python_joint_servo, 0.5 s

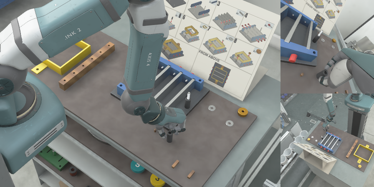R joints 33 57 131 -45 0, 411 -207 46, 0 0 -100, 84 -54 0, 12, tips 15 28 124, 16 67 125, 6 43 74. Torso joints 836. Base. Camera -243 -623 1079, 52 42 -74, 63 -78 0
arm.servo_j([0.569, 1.003, 2.278, -0.785, -0.003])
arm.gripper.move(0.012)
arm.move_thumb(0.015, 0.028, 0.124)
arm.move_index(0.016, 0.067, 0.125)
arm.move_middle(0.006, 0.043, 0.074)
torso.move(0.836)
base.move(0.000, 0.000, 0.000)

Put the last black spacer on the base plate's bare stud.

arm.servo_j([0.570, 1.003, 2.278, -0.784, -0.004])
arm.gripper.move(0.002)
arm.move_thumb(0.016, 0.035, 0.124)
arm.move_index(0.016, 0.060, 0.125)
